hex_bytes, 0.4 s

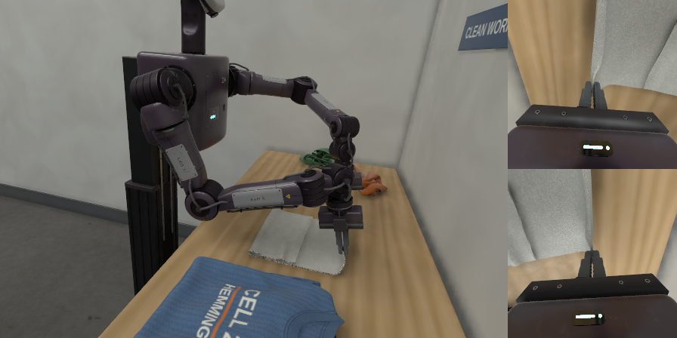R 278 489 712, 22 97 -7, 93 -23 -28, 3. L 357 488 958, 23 97 -7, -93 24 29, 4. Base. Camera 1372, 2 36 93, 100 -7 0

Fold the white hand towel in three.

8026B763763B7F980DFCB80495562E9C88027F8F93800800800
